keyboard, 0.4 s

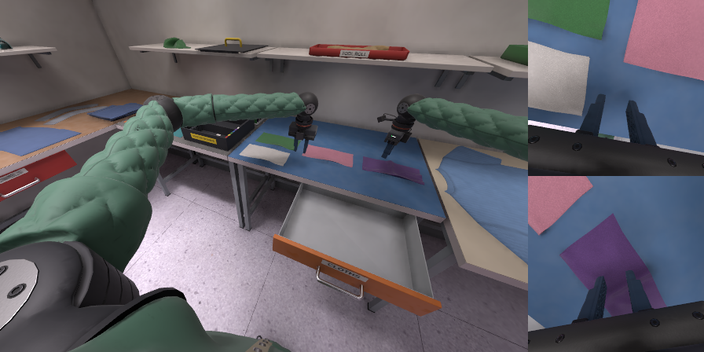R 549 446 663, 0 100 0, 72 0 69, 30. L 166 441 694, 3 100 7, 91 0 -41, 32. Base. Camera 1272, 0 66 75, 100 0 0

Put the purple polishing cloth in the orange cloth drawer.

R> a8 f2 w10 q15 L> d35 f1 s14 i1 x3
